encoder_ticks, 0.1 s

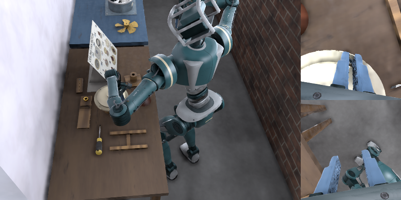R joints 113 60 -105 109 -77 91 -91, 427 -277 230, 1 1 -100, -66 -75 -1, 36. L joints 100 110 -112 138 -88 95 -129, 177 379 108, -27 -11 -96, -38 92 1, 8. Torso joints 348. Base. Camera -716 919 1371, 49 -41 -76, -62 -79 3
3336,2731,856,3290,1169,3081,1012,36,3184,3303,779,3613,1042,3132,582,8,348,0,0,2048

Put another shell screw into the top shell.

3336,2731,856,3290,1169,3081,1012,36,3179,3300,771,3610,1034,3122,579,0,348,0,0,2048
